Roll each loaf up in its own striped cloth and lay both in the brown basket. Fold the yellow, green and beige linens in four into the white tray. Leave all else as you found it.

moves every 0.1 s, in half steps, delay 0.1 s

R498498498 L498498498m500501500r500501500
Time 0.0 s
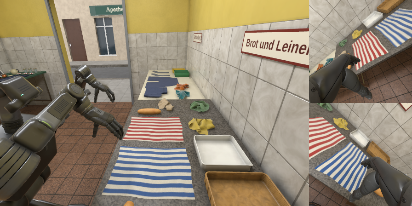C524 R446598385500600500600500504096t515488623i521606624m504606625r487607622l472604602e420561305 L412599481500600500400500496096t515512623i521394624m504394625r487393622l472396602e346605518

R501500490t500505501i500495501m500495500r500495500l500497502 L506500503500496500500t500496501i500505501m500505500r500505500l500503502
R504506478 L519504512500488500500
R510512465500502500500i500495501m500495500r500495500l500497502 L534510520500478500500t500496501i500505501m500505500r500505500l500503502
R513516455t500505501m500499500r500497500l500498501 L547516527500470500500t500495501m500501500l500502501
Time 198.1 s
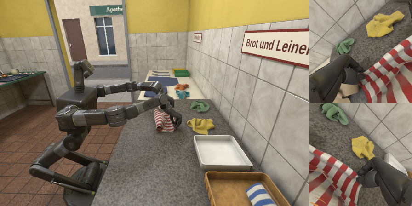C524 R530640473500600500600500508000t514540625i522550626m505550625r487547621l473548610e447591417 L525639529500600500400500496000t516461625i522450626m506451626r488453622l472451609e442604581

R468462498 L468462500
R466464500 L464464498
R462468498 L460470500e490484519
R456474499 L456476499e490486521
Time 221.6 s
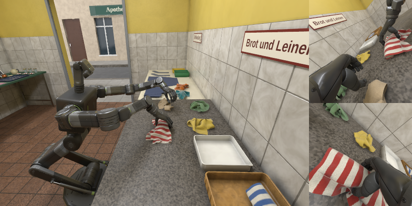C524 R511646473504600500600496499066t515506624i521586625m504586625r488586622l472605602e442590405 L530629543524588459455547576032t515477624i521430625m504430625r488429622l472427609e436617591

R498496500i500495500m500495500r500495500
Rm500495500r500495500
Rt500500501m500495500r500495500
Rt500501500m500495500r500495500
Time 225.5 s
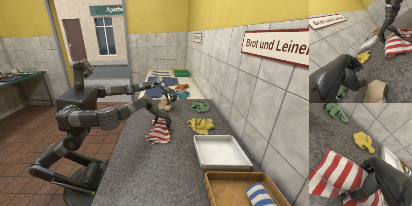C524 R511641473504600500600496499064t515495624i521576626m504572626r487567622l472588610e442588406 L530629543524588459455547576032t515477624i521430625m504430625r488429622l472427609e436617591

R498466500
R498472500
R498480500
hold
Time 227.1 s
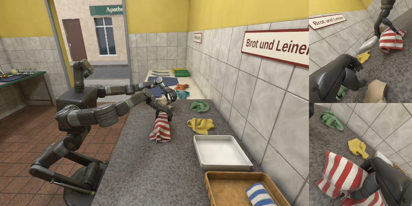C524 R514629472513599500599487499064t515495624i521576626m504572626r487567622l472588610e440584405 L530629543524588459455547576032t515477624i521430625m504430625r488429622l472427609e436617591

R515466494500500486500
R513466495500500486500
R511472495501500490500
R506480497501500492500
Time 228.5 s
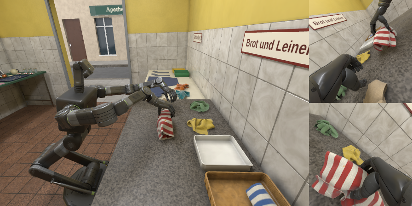C524 R519625471523597501597477502064t515495624i521576626m504572626r487567622l472588610e439584403 L530629543524588459455547576032t515477624i521430625m504430625r488429622l472427609e436617591

R502546498499486506500
R506546499499488508500
R514544500499490510500
R524538501498492514500
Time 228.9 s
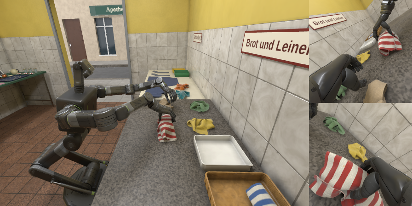C524 R520636471518598502598482511063t515495624i521576626m504572626r487567622l472588610e441589403 L530629542524588459455547576032t515477624i521430625m504430625r488429622l472427609e436617591

R530534499498496514500
R532530502498498514500
R526524501499498512500
R518514500
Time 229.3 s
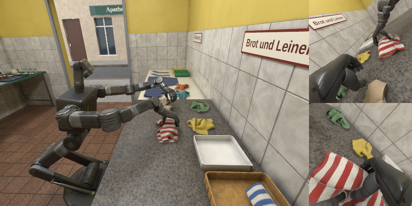C524 R526644471507600501599493514063t515495624i521576626m504572626r487567622l472588610e444593409 L530629543524588459455547576032t515477624i521430625m504430625r488429622l472427609e436617591

R508504499500500502500
hold
hold
hold
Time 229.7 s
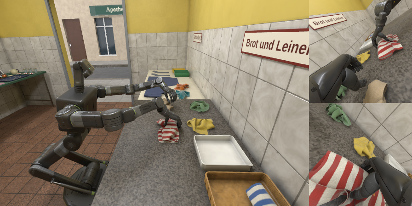C524 R528645471505600501599495514063t515495624i521576626m504572626r487567622l472588610e445594411 L530629543524588459455547576032t515477624i521430625m504430625r488429622l472427609e436617591

hold
R496498500t500514502i500494499m500498499r500501500l500502499
R492498499t500507502i500506501m500511500r500515501l500506498
R490498499t500501501i500519500m500523500r501523501l500510497
R490496497t500497500i500521499r501527499
R492498497t500495499i500516498m500517498r500519498l500506497
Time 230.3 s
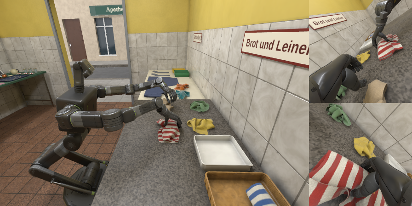C524 R527645471506600501599494514075t515498625i521589627m504588627r487585623l472596607e445593410 L530629543524588459455547576032t515477624i521430625m504430625r488429622l472427609e436617591

R492498499i500507499m500508499e500494502
hold
Rr500501500
Ri500499500
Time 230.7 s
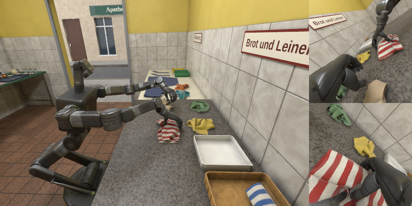C524 R526645471506600501599494514090t515494624i521600625m504599625r487599621l473597606e444592409 L530629543524588459455547576032t515477624i521430625m504430625r488429622l472427609e436617591

hold
R496496500
R494484499
R494470497
R494454499500502502500
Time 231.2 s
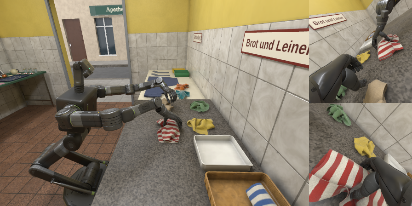C524 R526643471505600501599495514090t515494624i521599625m504599625r487600621l473597606e444591409 L530629542524588459455547576032t515477624i521430625m504430625r488429622l472427609e436617591

R494444499
R498438500499502506500
R502440498499504508500
R502452500499504506500
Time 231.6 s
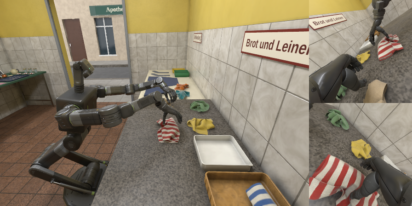C524 R525632471502600500599498512090t515494624i521599625m504599625r487600621l473597606e444586412 L530629543524588459455547576032t515477624i521430625m504430625r488429622l472427609e436617591

R502468500500502504500
R500484500
hold
hold
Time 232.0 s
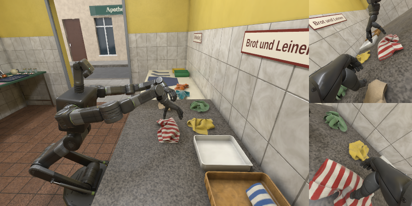C524 R526626471499600500599501511090t515494624i521599625m504599625r487600621l473597606e444584414 L530629543524588459455547576032t515477624i521430625m504430625r488429622l472427609e436617591

R498496498
R498498498t500504500i500496500m500498500r500497500l499498501
R502504500500502500500t500506500i500494500m500495500r500494500
R506514501t500506500
R508518503500500498500t500503500m500495500
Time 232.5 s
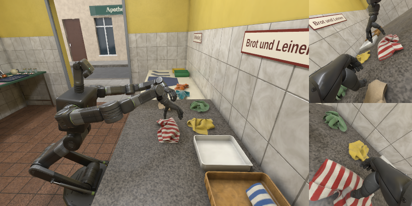C524 R527628471499600500599501510079t515500624i521593625m504595625r487595621l472594608e444585415 L530629543524588459455547576032t515477624i521430625m504430625r488429622l472427609e436617591

R506516501t500506501i500497501m500499500
R502508500t500500501i500499500m500498500
Rt500499500m500499500
R498498500i500501500
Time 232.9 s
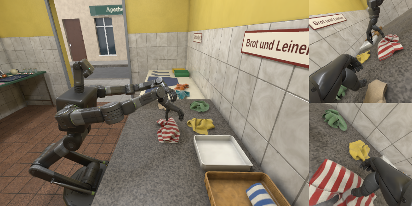C524 R528630472500600500599500511076t515501625i521592625m504593625r487594621l472593608e445586415 L530629543524588459455547576032t515477624i521430625m504430625r488429622l472427609e436617591

Ri500501500
hold
R498502498
R498506498
R496510498
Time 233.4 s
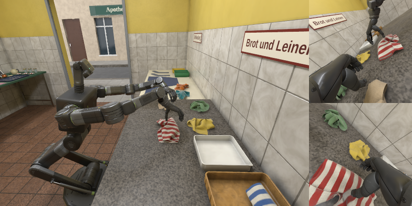C524 R528631472500600500599500511077t515501624i521593625m504593625r487594621l472593608e445587415 L530629543524588459455547576032t515477624i521430625m504430625r488429622l472427609e436617591

R496510500
R498510500
R498510500
R498510498
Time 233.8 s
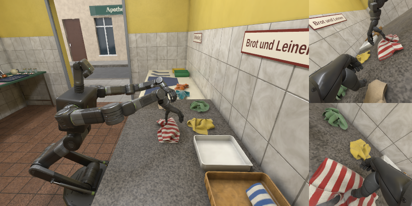C524 R528634472500600500599500511077t515501624i521593625m504593625r487594621l472593608e445588415 L530629543524588459455547576032t515477624i521430625m504430625r488429622l472427609e436617591

R498508498
R498508500
R498508500
R496510500
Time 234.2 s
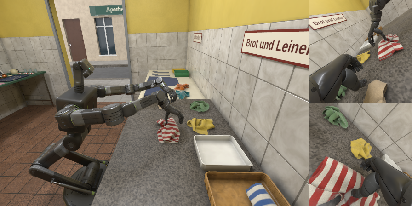C524 R528636472500600500599500511077t515501624i521593625m504593625r487594621l472593608e445589414 L530629543524588459455547576032t515477624i521430625m504430625r488429622l472427609e436617591

R496510498
R498510498
R498508500
R498508500
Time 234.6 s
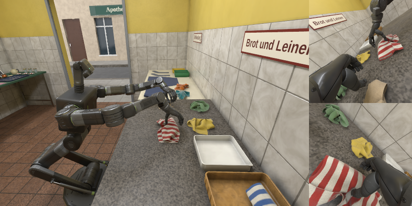C524 R528639472500600500599500511077t515501624i521593625m504593625r487594621l472593608e446590414 L530629543524588459455547576032t515477624i521430625m504430625r488429622l472427609e436617591

R498510500
R498510500
R498508500
R496510500
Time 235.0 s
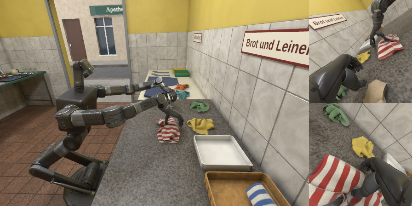C524 R528641472500600500599500511078t515500624i521593625m504593625r487594621l472593608e446591414 L530629543524588459455547576032t515477624i521430625m504430625r488429622l472427609e436617591

R498512500t500501500
R498510498
R498510498t500502500
R498510498
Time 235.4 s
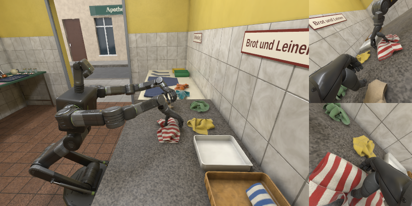C524 R528644472500600500599500511077t515500624i521593625m504593625r487594621l472593608e446592414 L530629543524588459455547576032t515477624i521430625m504430625r488429622l472427609e436617591

R498506500
hold
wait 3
Rt500506500i500495500m500495500r500494500l500495502
hold
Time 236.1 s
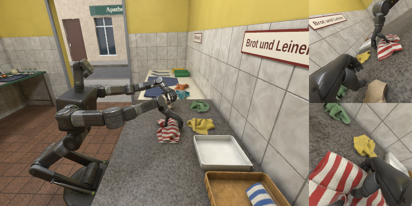C524 R528645472500600500599500511076t515501624i521592625m504593625r487594621l472593608e446593414 L530629543524588459455547576032t515477624i521430625m504430625r488429622l472427609e436617591

Rt500506500i500495500m500495500r500494500l500495501
Rt500506500i500495500m500495500r500495500l500496500
Ri500495500m500495500r500495500l500497500
Rt500505500i500495500m500495500r500495500l500496500
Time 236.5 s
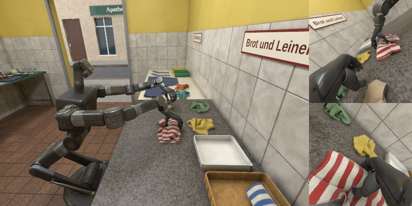C524 R528645472500600500599500511064t515507624i521587625m504586626r487586621l472586609e446593414 L530629543524588459455547576032t515477624i521430625m504430625r488429622l472427609e436617591

Rt500506500m500495500r500495500l500496500
Rt500501500m500495500r500495500l500496500
Ri500495500m500495500r500495500l500496500
Ri500495500m500494499r500495500l500496500
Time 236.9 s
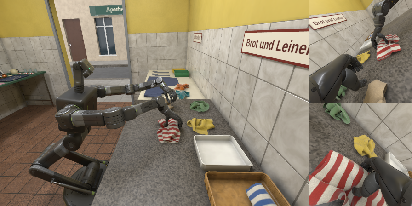C524 R528645472500600500599500511063t515505624i521586625m504581626r487579621l472581609e446593414 L530629543524588459455547576032t515477624i521430625m504430625r488429622l472427609e436617591

Ri500495500m500494499r500495500l500496500
Rt500503500i500495500r500495500l500496500
Ri500495500m500495500r500495500l500496500
Rt500504501i500495500m500495500r500495500l500496500
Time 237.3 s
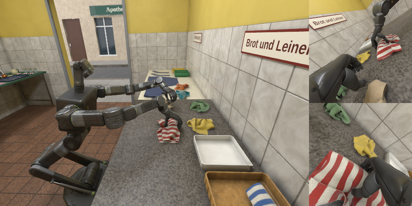C524 R528645472500600500599500511063t515503624i521583625m504578626r487575622l472576609e446593414 L530629543524588459455547576032t515477624i521430625m504430625r488429622l472427609e436617591

Rt500504501m500494500r500495500l500496500
Rt500503501i500495500m500494500r500495500l500495500
Rt500503500i500495500m500494499r500494500l500495500
Rt500502500i500495500m500493499r500494500l500495500
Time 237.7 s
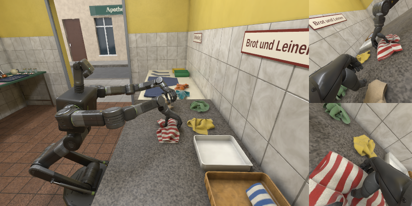C524 R528645472500600500599500511063t515499624i521579626m504575626r487571622l472570609e446593414 L530629543524588459455547576032t515477624i521430625m504430625r488429622l472427609e436617591

Rt500502500i500495500m500493499r500494499l500495500
Ri500494499m500493499r500493499l500494500
Rm500498499r500493499l500494500
Ri500494500r501498499l500494500
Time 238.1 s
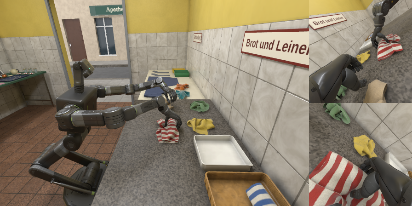C524 R528645472500600500599500511063t516496624i521577626m504572626r487568622l472564609e446593414 L530629543524588459455547576032t515477624i521430625m504430625r488429622l472427609e436617591

Rt499506501i500498500m500497499r501500499l500507500
Rt499511501i500495499m500495499
Rt499516501i500493498m500494498r500498499
Rt499517501i500492498
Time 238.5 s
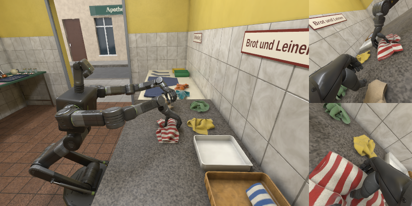C524 R528645472500600500599500511063t516497624i521577626m504573626r488569622l472568610e446593414 L530629543524588459455547576032t515477624i521430625m504430625r488429622l472427609e436617591

Ri500492499
hold
Rt499504500i501500500m500499499r500501500l500502500
Rt499509501i500497500m500497499
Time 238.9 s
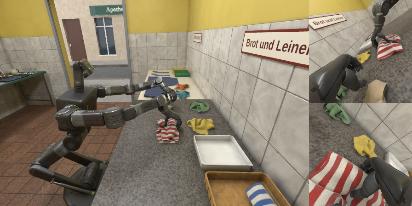C524 R528644472500600500599500511063t516497624i521577625m504573626r487569622l472570610e446593414 L530629543524588459455547576032t515477624i521430625m504430625r488429622l472427609e436617591

Rt500514501i500494499m501496499
Rt500517501i500492499m501495499r500499500
hold
R498498498
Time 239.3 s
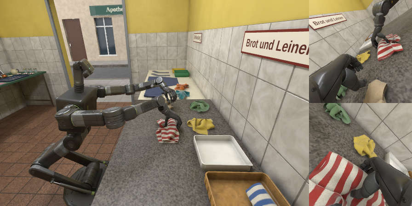C524 R528645472500600500599500511062t515498624i521578625m504574626r487570622l472571610e446593414 L530629543524588459455547576032t515477624i521430625m504430625r488429622l472427609e436617591

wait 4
R498492498
R498486498
R498478500
R496474500502500500500
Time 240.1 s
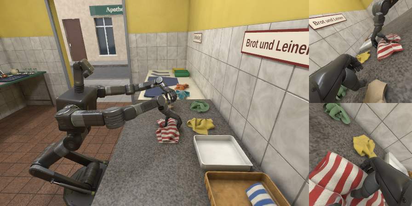C524 R528643472500600500599500511062t515498624i521578625m504574626r487570622l472571610e446592414 L530629543524588459455547576032t515477624i521430625m504430625r488429622l472427609e436617591

R496472500
R498472498
R498470500
R498472500
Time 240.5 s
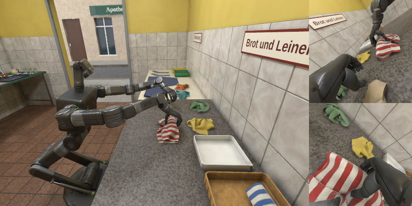C524 R528638472500600501599500511062t515498624i521578625m504574626r487570622l472571610e445590414 L530629543524588459455547576032t515477624i521430625m504430625r488429622l472427609e436617591

R498472500
R498474500
R498478498
R496484498
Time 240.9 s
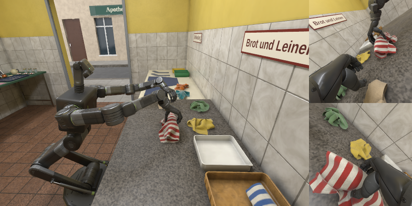C524 R528633472500600501599500511062t515498624i521578625m504574626r487570622l472571610e445588415 L530629543524588459455547576032t515477624i521430625m504430625r488429622l472427609e436617591

R496490498
hold
hold
hold
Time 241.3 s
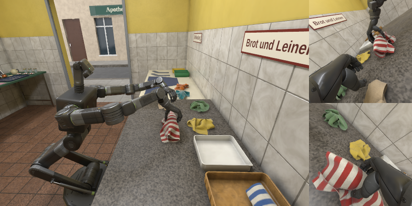C524 R528632472500600501599500511062t515498624i521578625m504574626r487570622l472571610e445587414 L530629543524588459455547576032t515477624i521430625m504430625r488429622l472427609e436617591

hold
R498490500 L496494500
R498482500 L496492500
R498472500 L496490500
R496468500 L498488498
R498466500 L498488498
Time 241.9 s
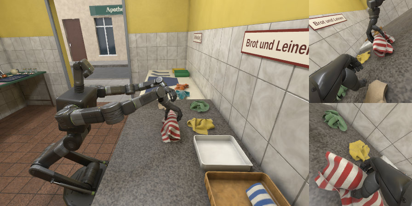C524 R528628472500600501599500511062t515498624i521578625m504574626r487570622l472571610e445585415 L530628543524588459455547576032t515477624i521430625m504430625r488429622l472427609e436616591

R498466498 L496488498
R498468498 L496488500
R496466500 L498488500
R496466502498500500500 L498488500
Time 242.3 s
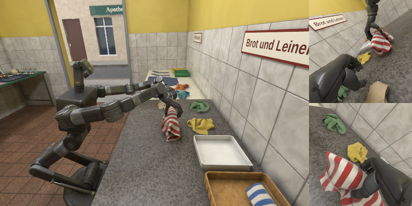C524 R528622472500600501599500511062t515498624i521578625m504574626r487570622l472571610e444583416 L530626543524588459455547576032t515477624i521430625m504430625r488429622l472427609e436615591

R498468500 L496488498
R498474500 L496490500
R498480498 L498492500e502490498
hold
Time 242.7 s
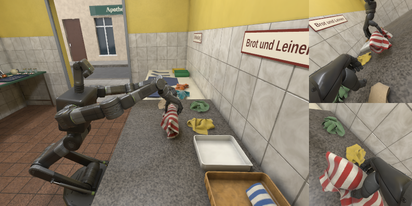C524 R528616472500600500599500511062t515498624i521578625m504574626r487570622l472571610e444581418 L530624543524588459455547576032t515477624i521430625m504430625r488429622l472427609e436614591

R496494498
hold
hold
hold
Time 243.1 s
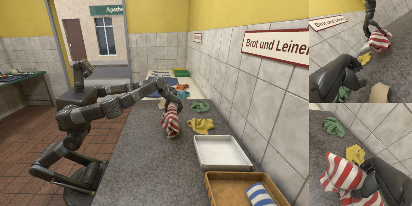C524 R528615472500600500599500511062t515498624i521578625m504574626r487570622l472571610e444580418 L530624543524588459455547576032t515477624i521430625m504430625r488429622l472427609e436614591

hold
L496498498
L494498497
hold
L496496500
hold
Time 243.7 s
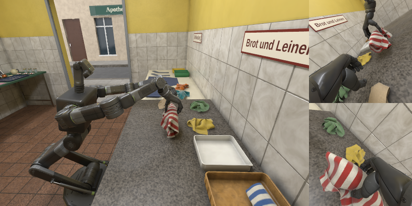C524 R528615472500600500599500511062t515498624i521578625m504574626r487570622l472571610e444580418 L529624543524588459455547576032t515477624i521430625m504430625r488429622l472427609e436614592

hold
R501494492500500496500
R502490482501502490500
R505488470502504484500
R508486465500504480500e488498466
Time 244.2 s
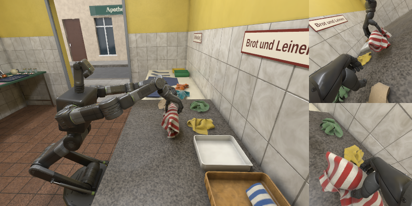C524 R529614469507600500599493509062t515498624i521578625m504574626r487570622l472571610e443580414 L530624543524588459455547576032t515477624i521430625m504430625r488429622l472427609e436614592

R508486461500504480500e486494466
R508484461500502480500
R508486463500502480500
R510486463500504480500
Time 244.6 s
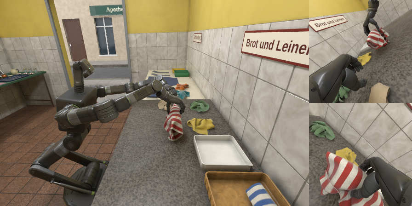C524 R532612461521598500597479507062t515498624i521578625m504574626r487570622l472571610e439580406 L529624543524588459455547576032t515477624i521430625m504430625r488429622l472427609e436614592

R510486463500504480500
R510486463502504480500
R508486465502504480500
R508486465500504480500
